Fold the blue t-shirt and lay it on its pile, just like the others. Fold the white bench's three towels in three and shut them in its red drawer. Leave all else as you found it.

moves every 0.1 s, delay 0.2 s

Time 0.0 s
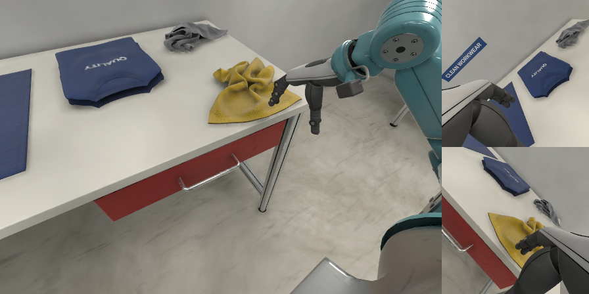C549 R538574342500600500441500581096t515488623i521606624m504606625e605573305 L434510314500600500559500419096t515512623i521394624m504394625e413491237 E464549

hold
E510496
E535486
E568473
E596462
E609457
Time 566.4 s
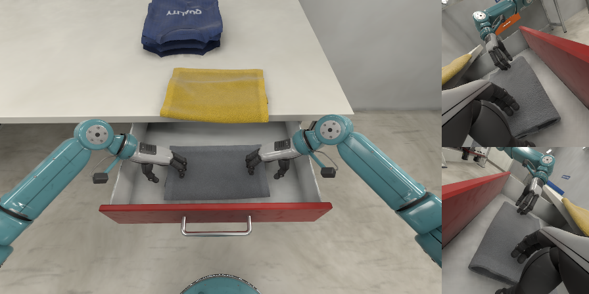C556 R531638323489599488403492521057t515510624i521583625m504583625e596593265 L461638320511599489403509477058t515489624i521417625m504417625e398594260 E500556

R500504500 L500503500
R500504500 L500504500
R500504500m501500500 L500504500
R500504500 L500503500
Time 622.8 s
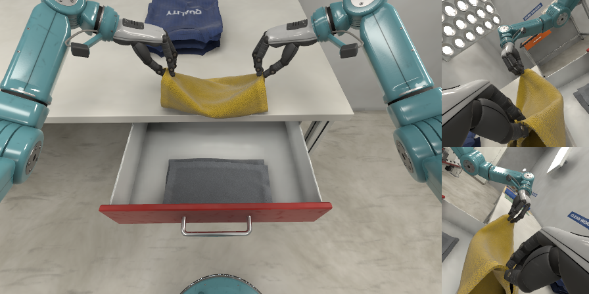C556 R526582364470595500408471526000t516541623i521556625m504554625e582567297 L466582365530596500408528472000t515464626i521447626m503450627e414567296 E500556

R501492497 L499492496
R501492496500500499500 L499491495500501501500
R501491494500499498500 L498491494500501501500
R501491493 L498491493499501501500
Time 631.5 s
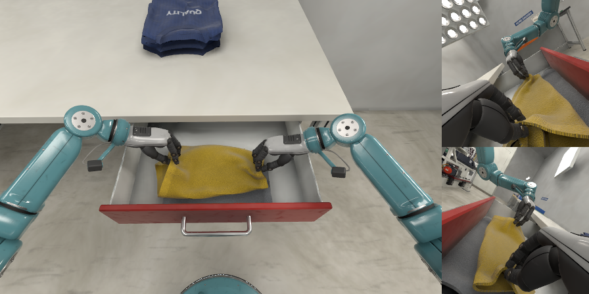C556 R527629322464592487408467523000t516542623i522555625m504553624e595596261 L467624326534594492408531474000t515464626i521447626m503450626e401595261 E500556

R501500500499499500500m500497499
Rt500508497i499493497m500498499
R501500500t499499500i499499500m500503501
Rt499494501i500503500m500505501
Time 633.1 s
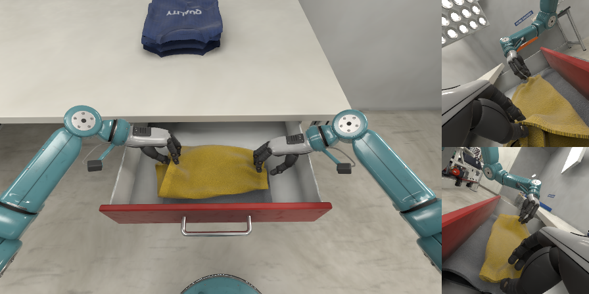C556 R531630321469593482406472520026t515526624i521567625m504568625e597594263 L467624326534594492408531474000t515464626i521447626m503450627e401595261 E500556

Rm500501500
R501500500500500499500
hold
hold
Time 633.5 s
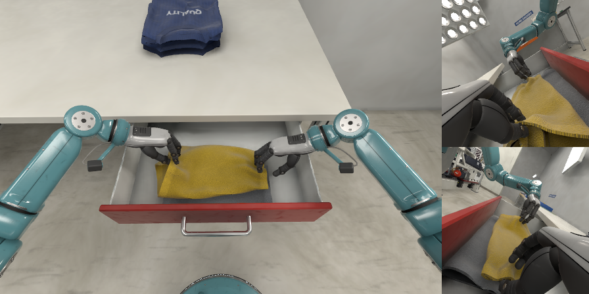C556 R532630321469593481406473520031t515524624i521569625m504570625e597594263 L467624326534594492408531474000t515464626i521447626m503450627e401595261 E500556

R500501500i500501500
Rm500501500
R499502501
R499503501501500501500t500499500i500501500m500501500
R499504502m500501500
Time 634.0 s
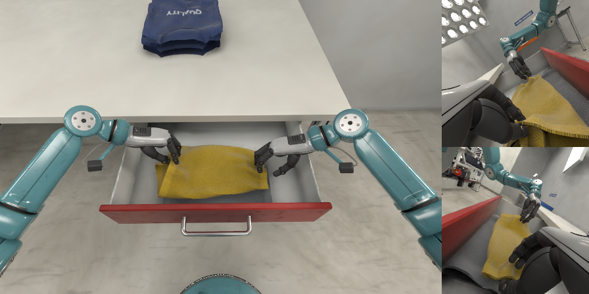C556 R532630321470593481406473520032t515524624i521570625m504570625e597594263 L467624326534594492408531474000t515464626i521447626m503450627e401595261 E500556

R500504502t500498500i500502500m500502500
R499504502501500501500m500501500
R499505502m500501500
R499504502501500501500
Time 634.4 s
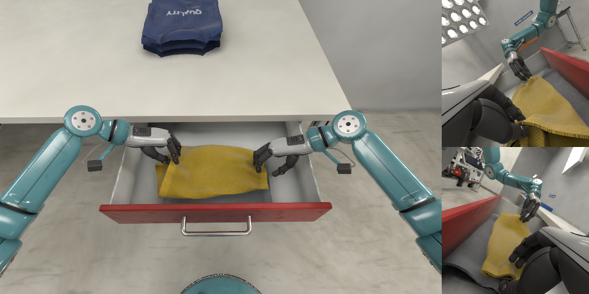C556 R532632322469593482406472519034t515522624i521572625m504572625e596595263 L467624326534594492408531474000t515464626i521447626m503450627e401595261 E500556

R498504502501501501500t500499500i500501500m500501500
R497503502501501502500
R497503502
R498501502501500501500
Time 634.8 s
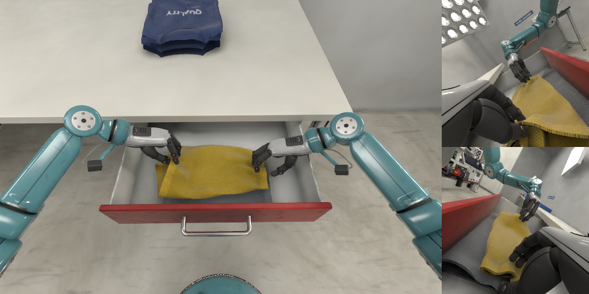C556 R531633322467593483407470520036t515521624i521573625m504573625e595596263 L467624326534594492408531474000t515464626i521447626m503450627e401595261 E500556

R498501501501500501500
R498501500501500501500
R498501500
hold
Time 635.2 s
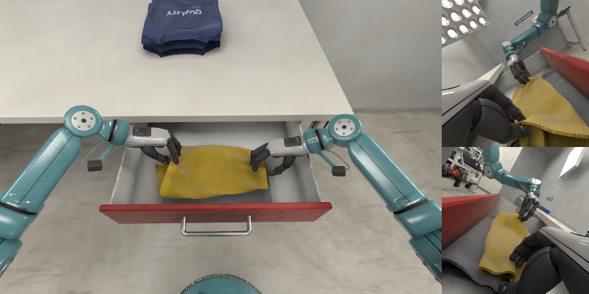C556 R530634323465593485407468519037t515521624i521573625m504573625e594596263 L467624326534594492408531474000t515464626i521447626m503450627e401595261 E500556

hold
hold
R498499500500500501500
R496498500500501502500i500501500
R495498500i500499500
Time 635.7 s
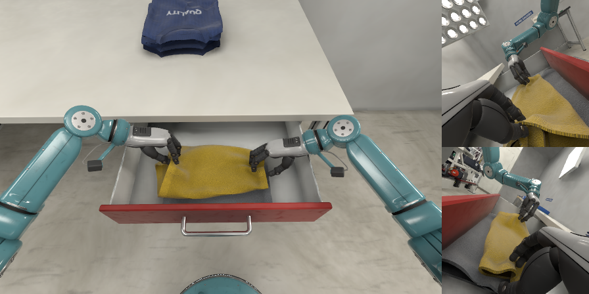C556 R529634323465592485407468519037t515521624i521573625m504573625e594596263 L467624326534594492408531474000t515464626i521447626m503450627e401595261 E500556

R494499500500500501500m500499500
R494499500501500502500t500503500m500498500
R494499500t500501500i500499500m500499500
R495499500500501502500t500503500i500498500m500499500
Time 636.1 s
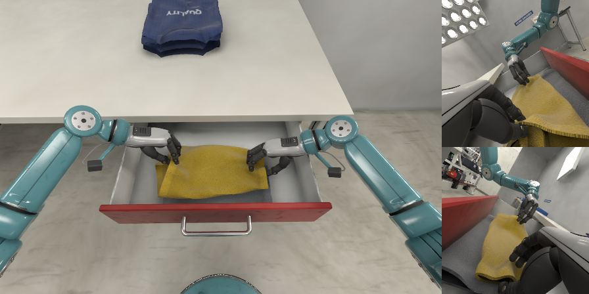C556 R527633323462591486408465520036t515521624i521572625m504572625e593597263 L467624326534594492408531474000t515464626i521447626m503450627e401595261 E500556

R494500501t500507499i500495499m500497499
R494500501500500502500t501510498i499493499m500496499
R495500500
R495500500501500501500t500503500i500498500m500498500
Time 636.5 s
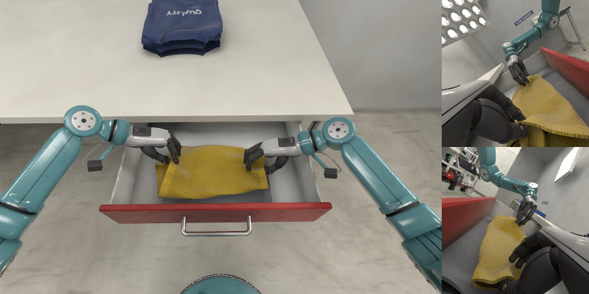C556 R524633323460591486409463520028t515526624i521569625m504570625e592597263 L467624326534594492408531474000t515464626i521447626m503450627e401595261 E500556

R495501500500501502500
R494500500500501502500t499497501i500502500
R495500501t499494501i500503501m500502500
R497500501500500501500t499493501i500504501m500503501
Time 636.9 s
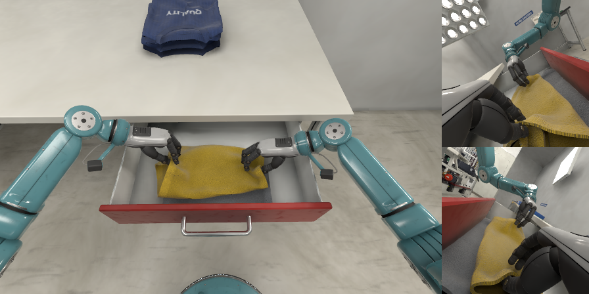C556 R522633323458590486410461521020t516531623i521565624m504567625e591598262 L467624326534594492408531474000t515464626i521447626m503450627e401595261 E500556

R499500500
Ri500502500
Ri500501500
hold
Rt500501500i500498500m500498499
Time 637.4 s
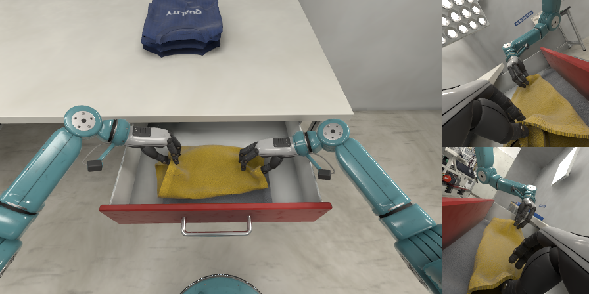C556 R521633323457589487411460521031t515524624i521570625m504570626e590599262 L467624326534594492408531474000t515464626i521447626m503450627e401595261 E500556

R500499500t501504500
R500498500t501502500i500499500m500497500
R500497500i500499500m500499500
R501497500t500505499i500496499m500498500
R502498500t500503500i500496500m500497500
R503498499i500499500m500499500
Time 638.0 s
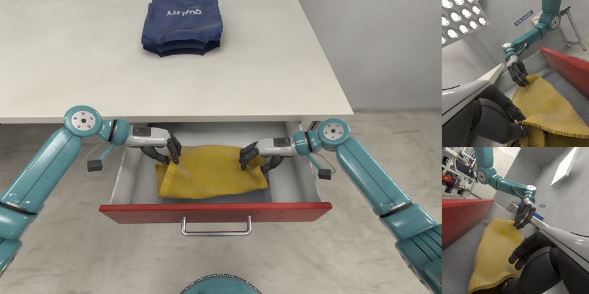C556 R521632323457589487411460521026t515526624i521568625m504568625e590598262 L467624326534594492408531474000t515464626i521447626m503450626e401595261 E500556

R502498499t500499501m500499501
R502497499t500503500i500496500m500495500
R502497500i500496500m500495500
R502498500t500504500m500494499
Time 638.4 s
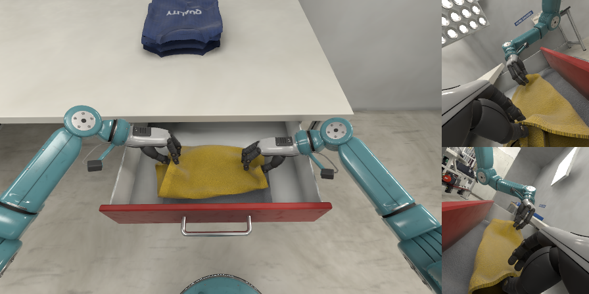C556 R522631323457589487411460521022t515529624i521566625m504566625e591598262 L466624326534594492408531474000t515464626i521447626m503450627e401595261 E500556

R502499500t500504500i500496500m500496500
R502500499m500495500
R502501499t500504500i500496500m500497500
R502501499t500504500i500496500m500495500
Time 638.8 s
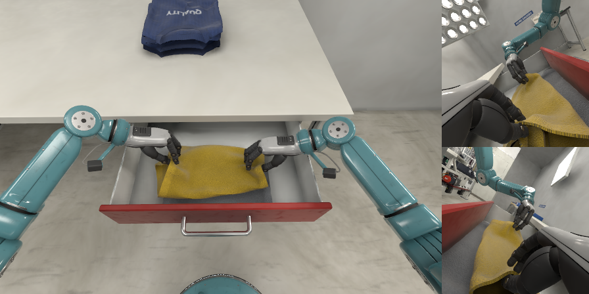C556 R523630323457589487411460521013t515533624i521561625m504559625e591598262 L467624326534594492408531474000t515464626i521447626m503450627e401595261 E500556

R503501500i500496500m500495500
R502501500t500504500i500496500m500495500
R501501500t499504500i500495500m500495500
Rt499505500i500495500m500495500
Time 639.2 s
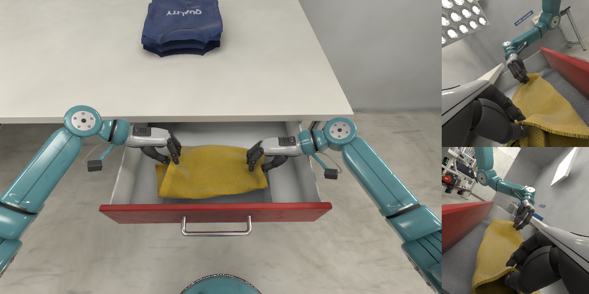C556 R524631323457589487411460521003t516537624i521557625m504554625e592598262 L467624326534594492408531474000t515464626i521447626m503450627e401595261 E500556

Rt500506500i500494500m500494500
Rt500503499i500493499
Rt500506498i500496499m501496498
Rt501514496i499492497m501494497
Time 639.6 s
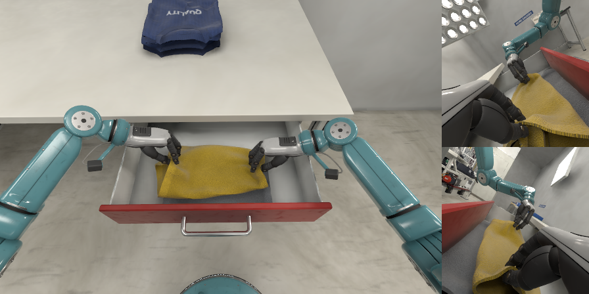C556 R524631323457589487411460521001t515537626i521554626m504551627e592598262 L467624326534594492408531474000t515464626i521447626m503450627e401595261 E500556

Rt501521494i499490496m501493496
Rt502524492i499489495m501491495
hold
Rt501524492
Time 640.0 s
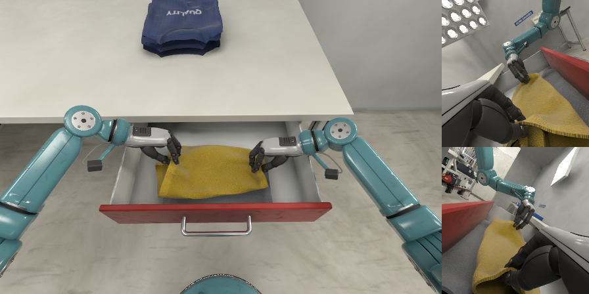C556 R524631323457589487411460521000t515536626i521550625m504550627e592598262 L467624326534594492408531474000t515464626i521447626m503450627e401595261 E500556

hold
R500499500 L500501500
R501497499501500499500 L500502499499500499500
R501495499501501498500 L499504497499501498500
R501494499500501498500 L499505496499501498500
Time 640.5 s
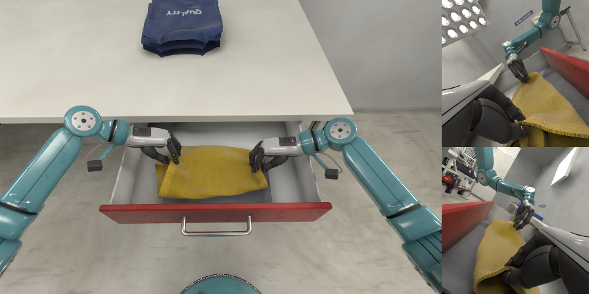C556 R524631323457589487411460521000t516536626i522550625m505549627e592598262 L466625326534594492409531474000t515464626i521447626m503450627e401595261 E500556

R501493499500501497500 L499506495499501499500
R501492500501501497500 L499506495498501498500
R501493500501501498500 L499505496
R500495500500501499500 L499503498499501499500
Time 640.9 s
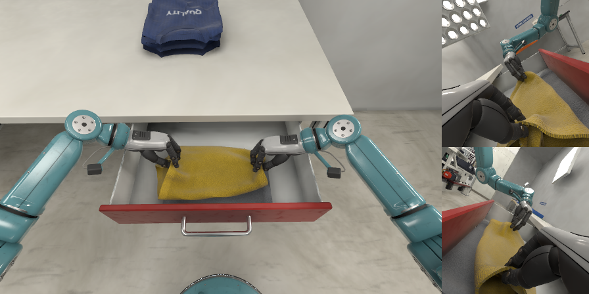C556 R524628322460591488409463522000t516536626i522550625m505549627e594597261 L466627324536593490409532474000t515464626i521447626m503450627e401596260 E500556

L499502499t501481494i499510496m502505497
R500499500 L500501499500501500500t500488497i499506498m501502498
L499500499t500498499i500497499m501494499
L499500500499501501500t499495499i500501499m500498499
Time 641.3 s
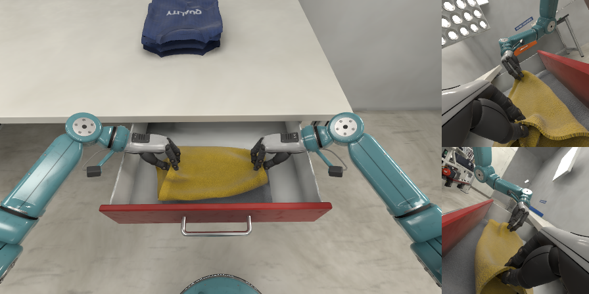C556 R525626322461592489409465523000t516536626i522550625m505549627e595597261 L466628323537592488409533475000t516463626i521447626m504449627e401596259 E500556

L498500500t499501498i500497498m501493498
L498501500499501501500t499498499i500501499m501498499
L497500499499501501500t500504498i499495498m501492499
L496500499499501502500t500502499i500497499m500495500
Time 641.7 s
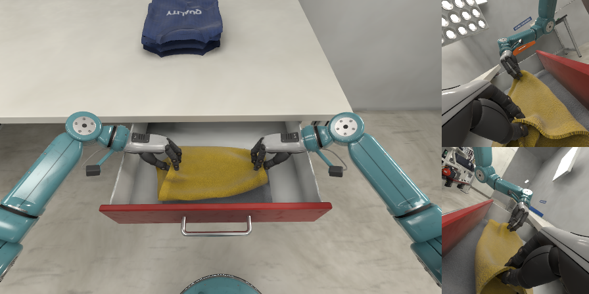C556 R525626322461592489409464522000t516536626i522550625m505549627e595597261 L465628322536592487409532476005t515463625i521443626m504444625e401596260 E500556

L496500499499501502500t500508499i499491499m500491500
L496500499499502502500t500505500i500496500m500497500
L496500499t500508501i500493501m500495501
L497500499499501501500t500504501i500497501
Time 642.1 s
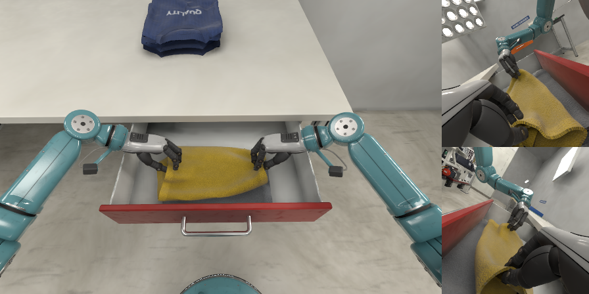C556 R525626322461592489409464522000t516536626i522550625m505549627e595597261 L463628322533593484407529477019t515469624i521436624m505435625e400595261 E500556

L497500498t500505501i500496501m500496501
L497500499499501501500t500501500i500499500m500499500
L498500499t500503500i500497500m500497500
L499500499i500498500
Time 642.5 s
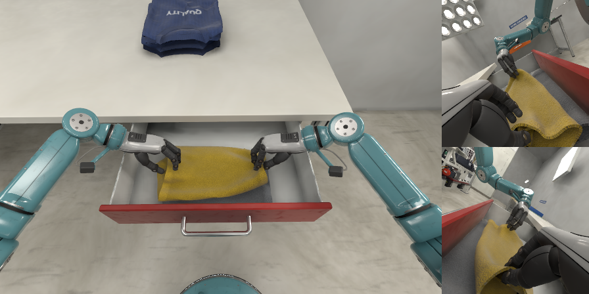C556 R525626322461592489409464522000t516536626i522550625m505549627e595597261 L462628321532593483407528478027t515474625i521432625m505432626e400594261 E500556

hold
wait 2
L500501500499500500500
L500501499
L500501498
